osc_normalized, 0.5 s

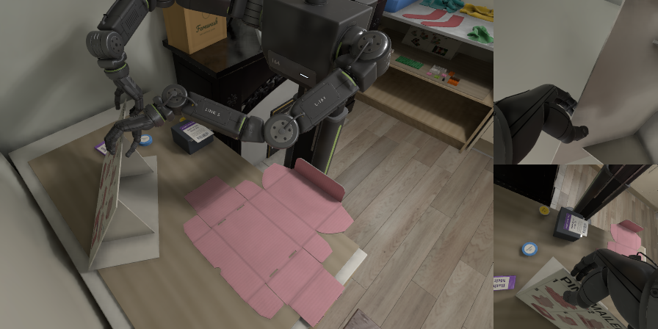R 569 -284 262, 47 -19 -86, -73 46 -50, 27, tips 12 20 104, 18 59 105, 3 59 105, -11 59 103, -23 61 92. L 671 -121 262, 63 19 -75, -73 46 -50, 26, tips 13 -20 105, 18 -59 105, 4 -59 105, -11 -59 102, -23 -62 92. Base. Camera 830 510 824, -48 -48 -73, -72 70 2

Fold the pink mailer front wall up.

[-0.156, 0.180, 0.407, 0.074, 0.027, -0.317, 0.34, 0.000, 0.029, 0.000, 0.000, -0.030, 0.000, 0.000, -0.028, 0.000, 0.000, -0.028, 0.000, 0.000, -0.031, 0.000, -0.489, 0.054, 0.024, 0.009, 0.198, -0.249, -0.31, 0.000, 0.058, 0.000, 0.000, -0.054, 0.004, -0.001, -0.052, 0.000, 0.000, -0.057, 0.000, -0.001, -0.055, 0.001, 0.000, 0.000, 0.000]
